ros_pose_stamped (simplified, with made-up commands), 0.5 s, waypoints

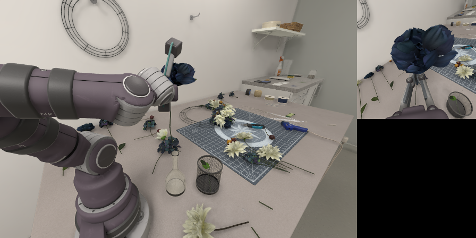R 195 78 314, 48 81 -33, 86 -50 2, 2. Camera 43 -259 419, 42 80 -43, 88 -47 0
pose: {position: {x: 0.1947, y: 0.0778, z: 0.3136}, orientation: {x: -0.706, y: -0.412, z: -0.505, w: 0.279}}
gripper: {position: 0.0019}

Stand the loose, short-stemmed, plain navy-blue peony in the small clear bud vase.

pose: {position: {x: 0.1885, y: 0.0228, z: 0.3097}, orientation: {x: -0.677, y: -0.361, z: -0.543, w: 0.342}}
gripper: {position: 0.0000}
